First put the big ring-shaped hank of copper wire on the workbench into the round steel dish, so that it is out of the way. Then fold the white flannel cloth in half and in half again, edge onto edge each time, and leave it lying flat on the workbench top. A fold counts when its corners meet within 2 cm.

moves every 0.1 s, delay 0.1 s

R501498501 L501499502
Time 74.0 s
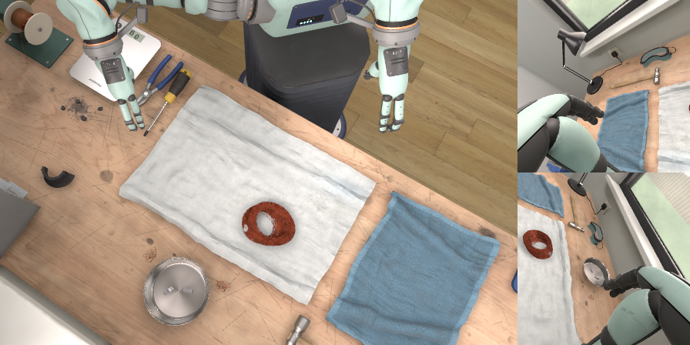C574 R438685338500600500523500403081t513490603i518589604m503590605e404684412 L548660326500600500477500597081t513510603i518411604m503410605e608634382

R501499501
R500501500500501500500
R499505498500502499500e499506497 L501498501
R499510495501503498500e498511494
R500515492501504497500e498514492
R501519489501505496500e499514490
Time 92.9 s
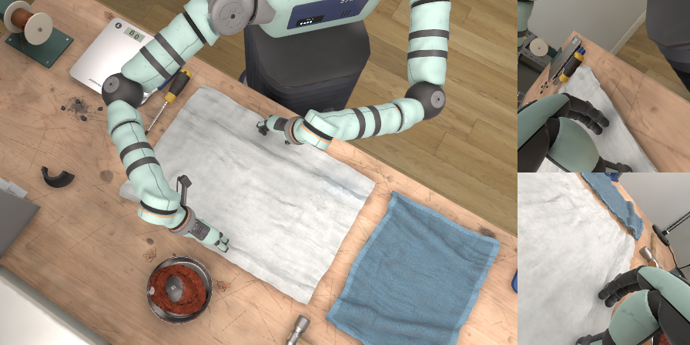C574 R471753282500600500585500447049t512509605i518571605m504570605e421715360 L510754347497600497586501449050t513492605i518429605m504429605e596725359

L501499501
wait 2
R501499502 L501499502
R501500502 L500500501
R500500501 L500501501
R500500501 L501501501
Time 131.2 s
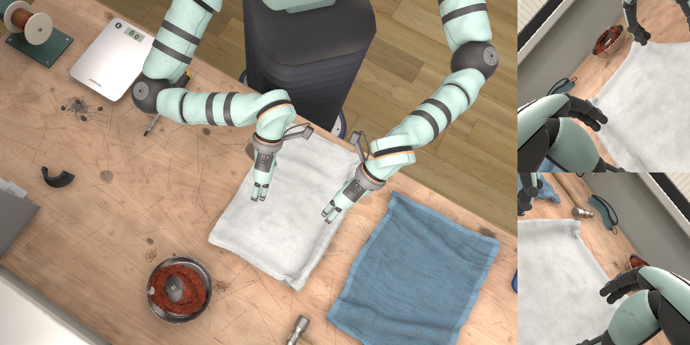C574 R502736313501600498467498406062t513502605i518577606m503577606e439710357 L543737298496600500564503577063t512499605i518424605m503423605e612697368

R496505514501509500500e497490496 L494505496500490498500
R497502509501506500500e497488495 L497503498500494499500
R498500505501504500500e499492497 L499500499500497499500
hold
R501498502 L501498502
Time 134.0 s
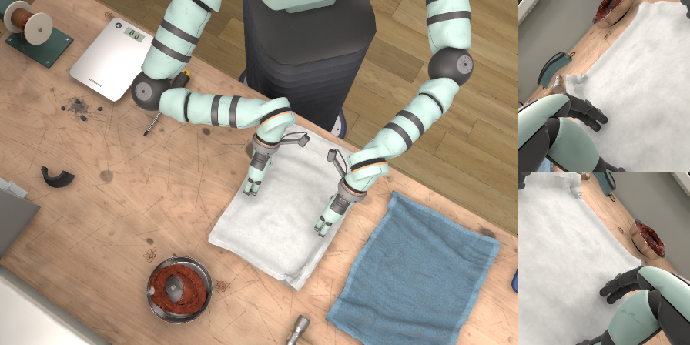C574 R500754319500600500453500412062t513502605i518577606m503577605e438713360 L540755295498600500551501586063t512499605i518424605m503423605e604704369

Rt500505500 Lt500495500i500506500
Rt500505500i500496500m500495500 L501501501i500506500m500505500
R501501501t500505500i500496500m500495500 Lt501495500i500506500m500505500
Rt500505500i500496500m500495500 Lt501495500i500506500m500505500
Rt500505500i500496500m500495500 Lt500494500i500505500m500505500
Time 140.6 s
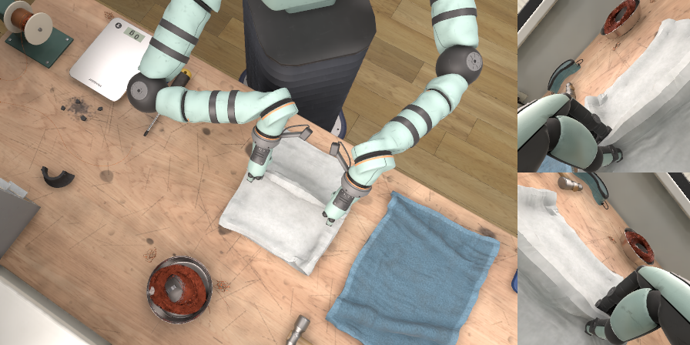C574 R500742319500600500453500412001t512528605i517541605m503541605e438708357 L540742295498600500551501586001t513472605i518460605m503459606e606699367

R500485501e499482492 L501485501
L500494501
R501498501
hold
hold
hold
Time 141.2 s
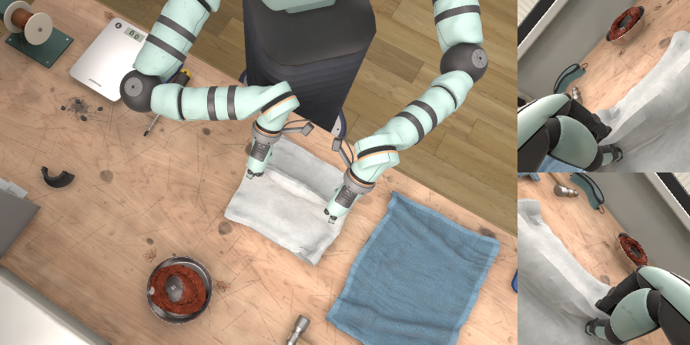C574 R500737319500600500453500412001t512528605i517541605m503541605e437699353 L540737295498600500551501586000t513472605i518459605m503459605e607696366

R500491502501499500500e499490497 L502491503501499500500
R500482502501498499500e496477495 L502483504502498499500
R499474503502498499500e494467494 L503475506502497499500
R498469504503497499500e494467496 L503469509503497498500
R498467505504496498500 L504467514504496498500
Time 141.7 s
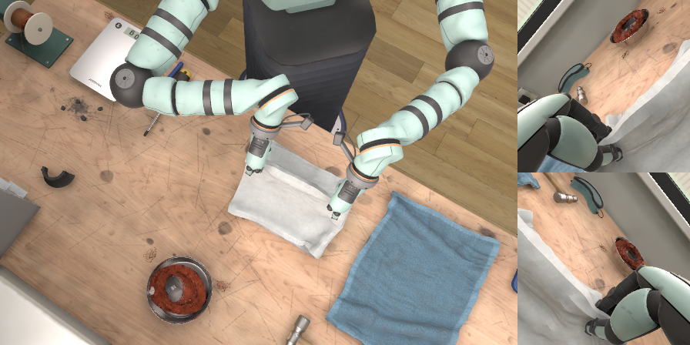C574 R499729320501600502456503410001t512528605i517541605m503541605e435690351 L541729297499600503548498588000t513471605i518459605m503460605e608692365

R498469506504494498500 L504468518503494498500
R499475508504491499500 L504474521503491499500
R499480509503489499500 L504481524504489499500
R498485510503488499500 L504485527504489499500
R498488510503488500500 L504488529504489499500
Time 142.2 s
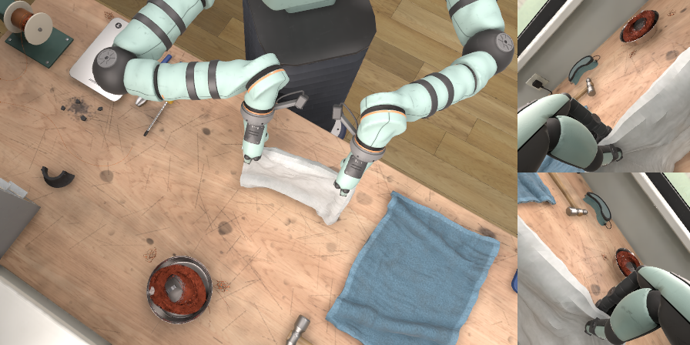C574 R498715323503600509471510405001t512528605i517541605m503541605e431679353 L543715308501600509534491594000t513471605i518459605m503460605e612683364

R499488510503489500500 L504489529503488499500
R499489511503489499500e493502507 L504489529503488499500
R499489511503489499500e493504507 L504490528504489499500
R498490509503490500500 L503491526504490499500
R499492507502493500500 L502493520503492499500
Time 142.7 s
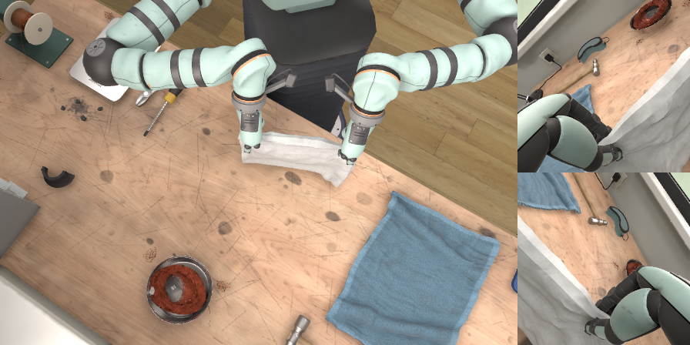C574 R496710328501599515492515402001t512528605i517541605m503541605e426679357 L544710323500599515513485598000t513471605i518459605m503460605e617674365

R500495505501495500500 L502494513502495500500
R501497503501497500500 L502496507
L502498503500499500500
hold
hold
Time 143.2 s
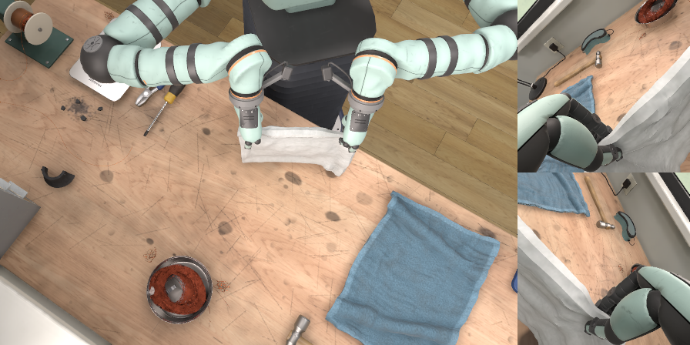C574 R496709330500598517499517402001t512528605i517541605m503541605e425678359 L544708328499599516506484598000t513471605i518459605m503460605e618669365

R500498502 L501499501
hold
hold
hold
hold
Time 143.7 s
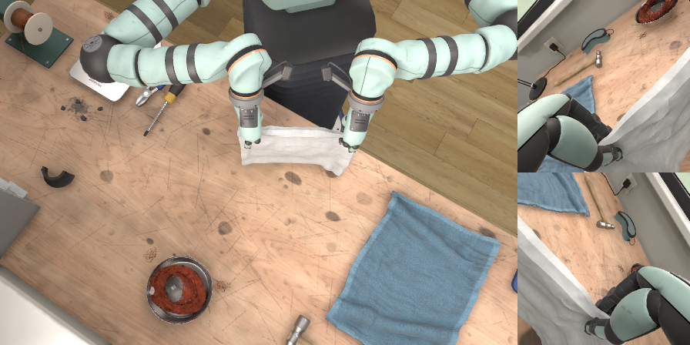C574 R496709330500598517499517402001t512528605i517541605m503541605e424678359 L544708328499599517506484598000t513471605i518459605m503460605e618669365

hold
hold
hold
hold
hold
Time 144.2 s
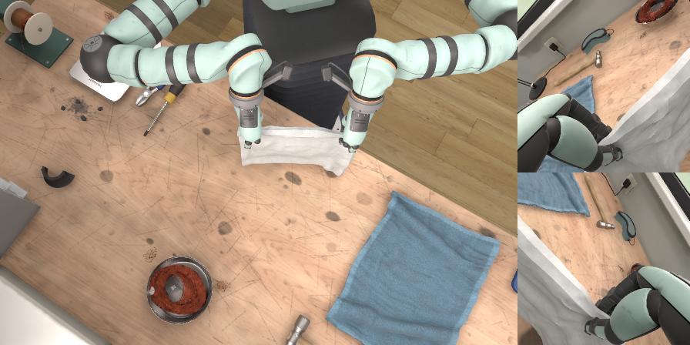C574 R496709330500598518499518402001t512528605i517541605m503541605e424678359 L544708328499599517506484598000t513471605i518459605m503460605e618669365

hold
hold
hold
hold
hold
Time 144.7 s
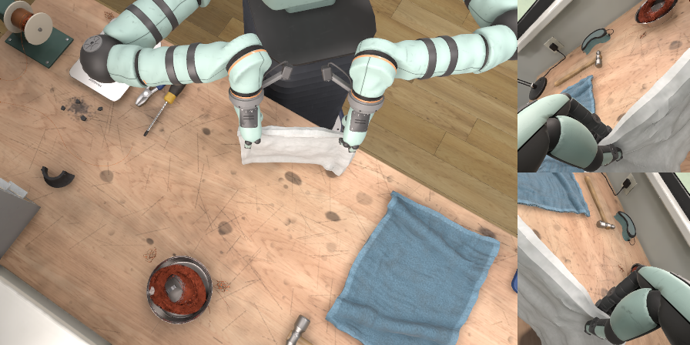C574 R496709330500598518499518402001t512528605i517541605m503541605e424678359 L544708328499599517506484598000t513471605i518459605m503460605e618669365

hold
hold
hold
R500504494501501500500 L500504495497500500500
R499510488503501500500 L500509490494500501500
R499511483504500500500 L500510486492500501500
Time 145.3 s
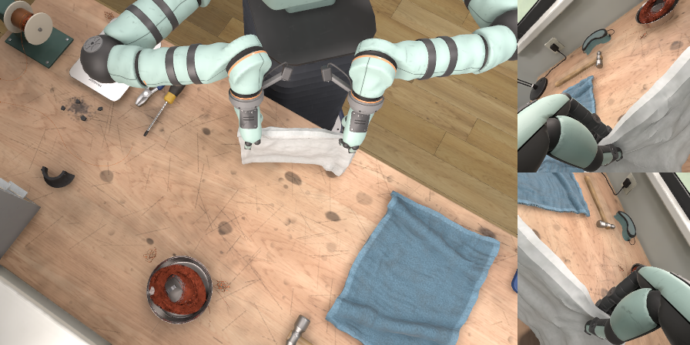C574 R496709329501598518498518402001t512528605i517541605m503541605e425679358 L544709327499599515506485599000t513471605i518459605m503460605e618670365

R499509480503500500500 L500509482491500501500
R499508480502500500500 L500507481492500501500
R499506480501500500500e509516495 L500506481492500500500
R499505480501500500500e510516494 L500506482491500500500
R499507479502501500500e510514494 L500506481491500501500
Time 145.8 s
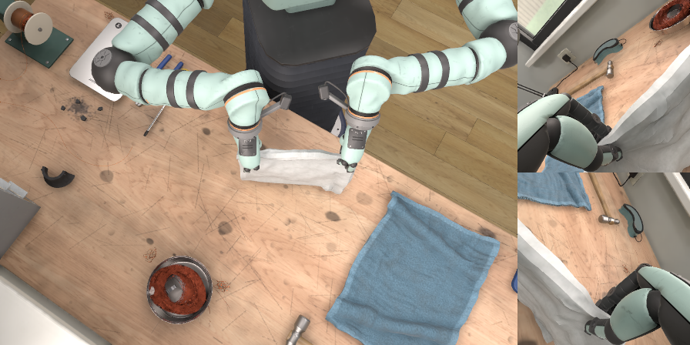C574 R496715318501597524499524403001t512528605i517541605m503541605e428686356 L544714316498600501506499600000t513471605i518459605m503460605e616677365

R499509479e510514494 L500508480494500501500
R499509479e510515495 L500510480496501500500
R499511480 L500512480
R499512480 L499512480
R499514480 L499514480
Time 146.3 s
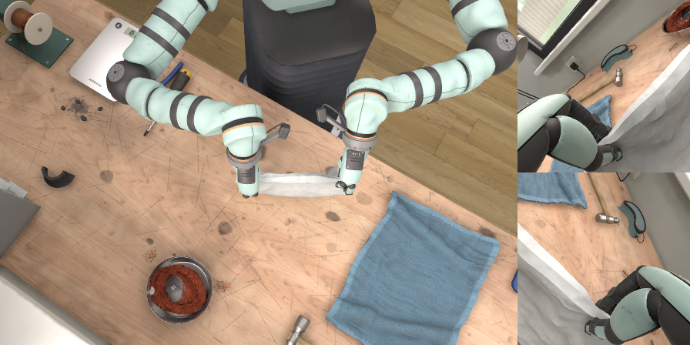C574 R495720306501596526498526404001t512528605i517541605m503541605e433693354 L543720305498600491506509599000t513471605i518459605m503460605e613682365

R499516480 L500516479498500501500
R499518480 L500518479
R499519480500500501500 L500519480498500500500
R499520480502500500500 L500520480497500500500
R499521480503500500500 L499521480496500500500
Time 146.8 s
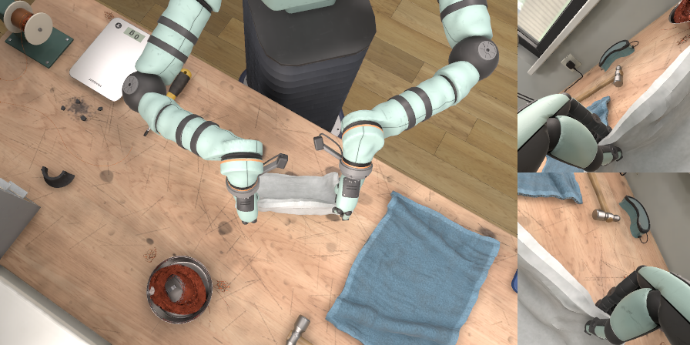C574 R494730295501596527498527404001t512528605i517541605m503541605e439701352 L542729293497599490506510599000t513471605i518459605m503460605e607688364

R499522480504500500500 L500522481496500500500
R499523480505500500500 L500522482496500501500
R500524481506500501500 L500523483495500501500
R500524483508500501500 L500523485495500500500
R500521486509501500500 L500521489495500500500
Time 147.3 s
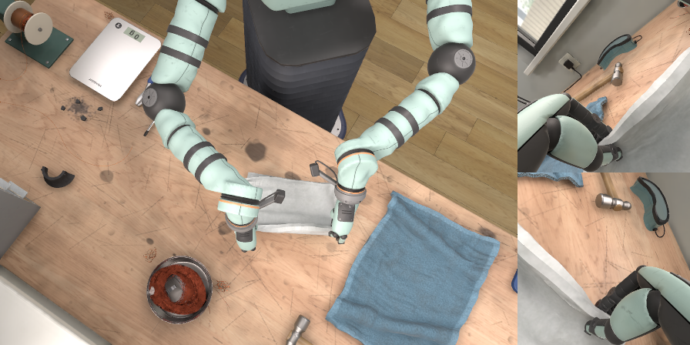C574 R494743283501593537499537407001t512528605i517541605m503541605e449705348 L541742282496599484506517598000t513471605i518459605m503460605e598694364

R500517491508501500500 L501517492
R500509497504500500500 L501509497498501500500
R500501500
L501498502
R501498502
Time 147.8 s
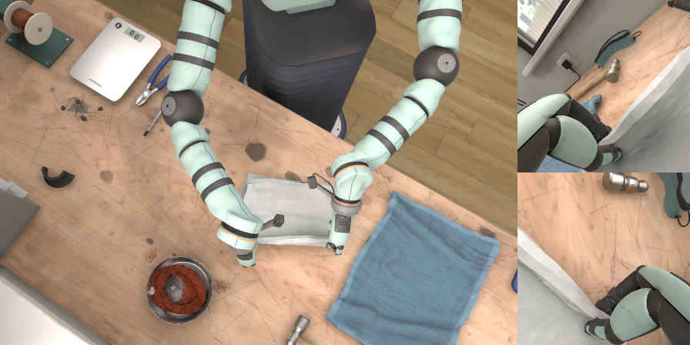C574 R494751278501588547499547412001t512528605i517541605m503541605e458704345 L541749277496598479506521598000t513471605i518459605m503460605e593697365

hold
hold
R500495504504499498500 L501494505
R500491507508498494500 L501490508501500500500
R501489509510498492500 L502488510502500500500e507493498
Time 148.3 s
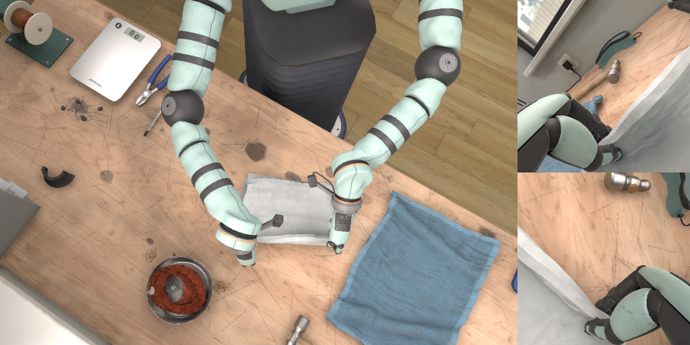C574 R494750279503586551501551414001t512528605i517541605m503541605e458704344 L541748278497598479506521598000t513471605i518459605m503460605e594697365

R501487510511498491500 L502487511502500500500
R500487510513498491500 L502486511502500500500
R500488510513498491500 L502486511502500500500
R501487510512498491500 L501486511502500500500
R500488510512498491500 L502486511502500500500
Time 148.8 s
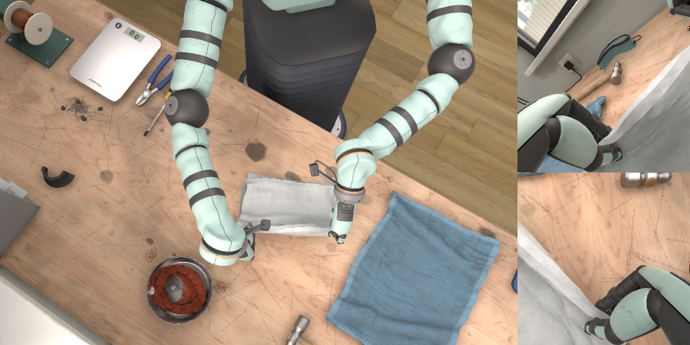C574 R494744285514571569514568428001t512528605i517541605m503541605e461700342 L542742283497598483506517598000t513471605i518459605m503460605e599694365

R500489510511498492500 L502487510502500500500
R501490509509499493500 L502489508502500500500
R500494506505499496500 L501493505
hold
hold
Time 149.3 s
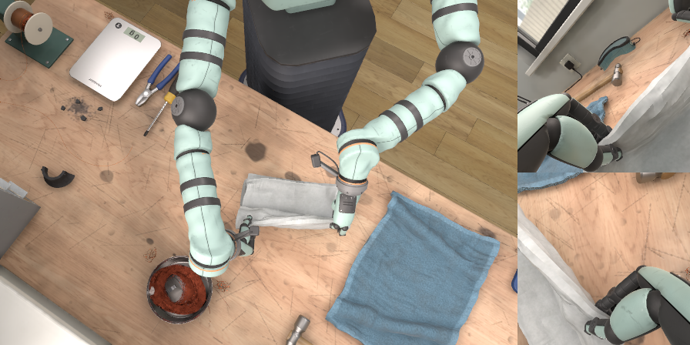C574 R494740288520557580524576440001t513528605i517541605m503541605e466696340 L542737287497599486506515599000t513471605i518459605m503460605e603692364

hold
R501497503
L501498502
R500494506497501502500 L502495505
R500490509492502504500 L502492508
R500485513488503505500 L501489512501500500500
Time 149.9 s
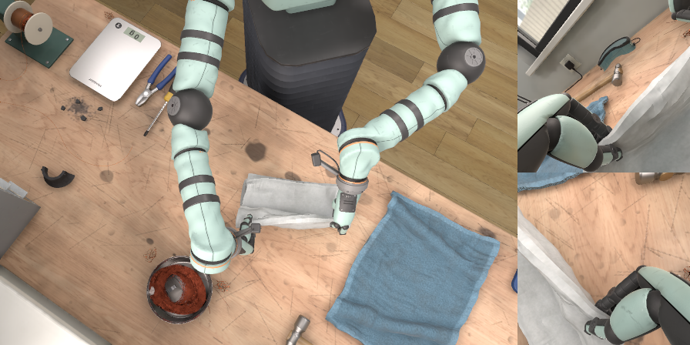C574 R494739289519560578522574437001t513528605i517541605m503541605e463697341 L542736288497599486506514599000t513471605i518459605m503460605e603692364

R501482517485504506500e468514517 L502486514
R502481518484504507500 L502485515501500500500
R502482517484504507500 L502485514502500500500
R502482517484504507500 L502485514502500500500
R502481517484503508500 L502484515502500500500
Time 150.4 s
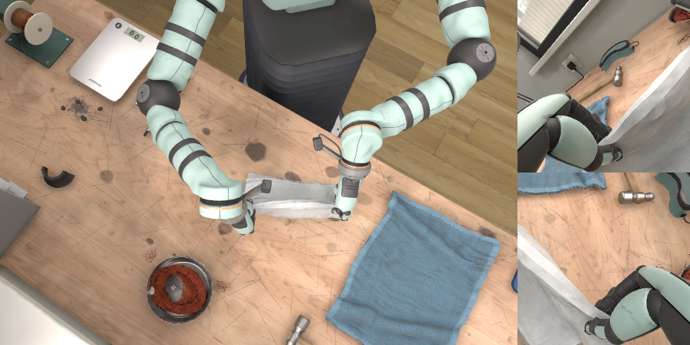C574 R494731296515582555509554416001t512528605i517541605m503541605e445703349 L542730295497599488506512599000t513471605i518459605m503460605e608690365

R502480519486502508500 L502482517502500500500e507488499
R502478522487501507500 L503480519503500499500
R503477524488501508500 L503480521504500499500
R503479524489501508500 L502481521504500500500
R502483523492500505500e491488502 L502485521504500500500
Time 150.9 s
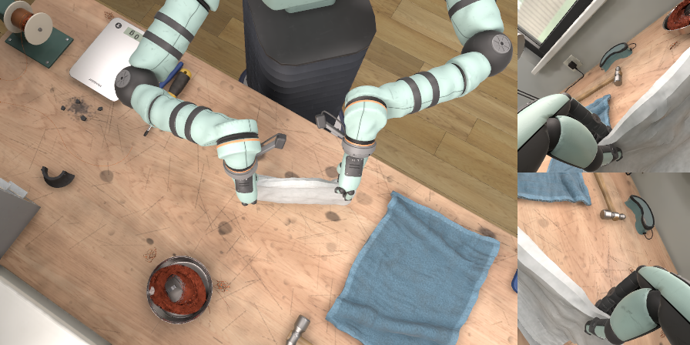C574 R495721306503595531499531405001t512528605i517541605m503541605e435698354 L543720305498600493506507600000t513471605i518459605m503460605e612684365

R502486522497500502500e493491502 L503488521505500500500
R502489522 L502490520505500500500
R502491522 L502492520505500499500
R501493521 L502493519505500499500
R501493517 L502494517504500500500
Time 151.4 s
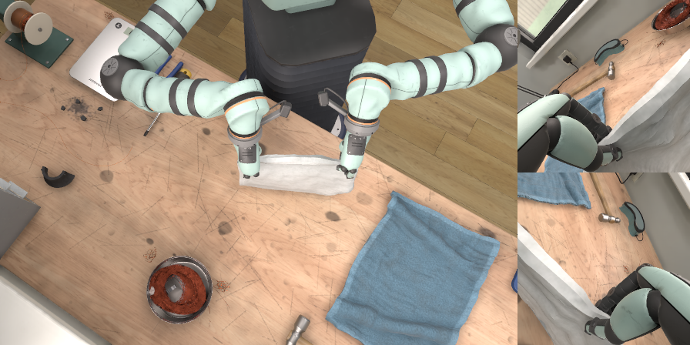C574 R495716318501597526498526403001t512528605i517541605m503541605e430691356 L544715316498600501506499600000t513471605i518459605m503460605e616679365

R501495510 L502496511503500500500
R501497504
hold
hold
hold
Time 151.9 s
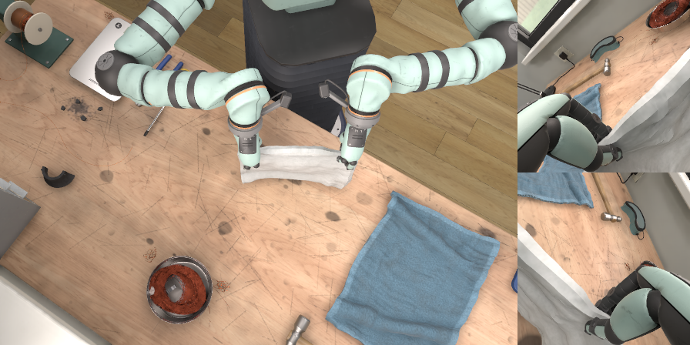C574 R496715321501597526498526403001t512528605i517541605m503541605e428688357 L544714319498600505506495600000t513471605i518459605m503460605e617677365

hold
hold
hold
hold
hold
